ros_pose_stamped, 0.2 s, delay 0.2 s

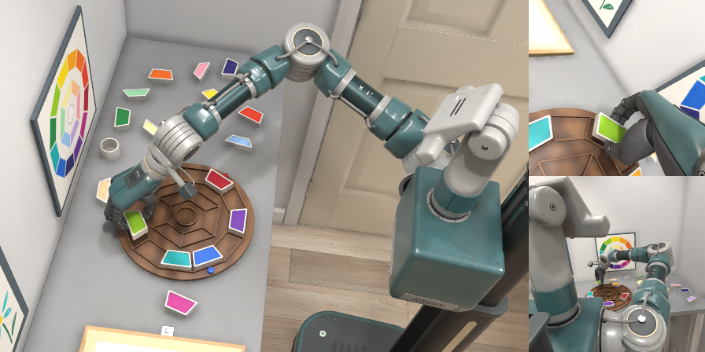R 633 38 62, -2 1 -100, 81 58 -1, 30, tips 15 23 124, 24 67 125, 6 68 125, -10 42 56, -22 42 51. Base. Camera 359 693 1181, 2 -60 -80, -98 -19 11
pose: {position: {x: 0.6331, y: 0.0377, z: 0.0618}, orientation: {x: -0.456, y: -0.890, z: 0.000, w: 0.009}}
gripper: {position: 0.0296}
thumb: {thumb_x: 0.0151, thumb_y: 0.0227, thumb_z: 0.1242}
index: {index_x: 0.0243, index_y: 0.0669, index_z: 0.1255}
middle: {middle_x: 0.0062, middle_y: 0.0676, middle_z: 0.1252}
ring: {ring_x: -0.0101, ring_y: 0.0422, ring_z: 0.0563}
little: {little_x: -0.0220, little_y: 0.0420, little_z: 0.0511}
base: {forward: 0.0000, left: 0.0000, turn_left: 0.000}

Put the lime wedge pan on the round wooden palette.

pose: {position: {x: 0.6334, y: 0.0374, z: 0.0590}, orientation: {x: -0.460, y: -0.888, z: 0.000, w: 0.006}}
gripper: {position: 0.0148}
thumb: {thumb_x: 0.0170, thumb_y: 0.0418, thumb_z: 0.1195}
index: {index_x: 0.0228, index_y: 0.0563, index_z: 0.1227}
middle: {middle_x: 0.0063, middle_y: 0.0591, middle_z: 0.1224}
ring: {ring_x: -0.0105, ring_y: 0.0417, ring_z: 0.0568}
little: {little_x: -0.0213, little_y: 0.0412, little_z: 0.0507}
base: {forward: 0.0001, left: 0.0002, turn_left: 0.000}
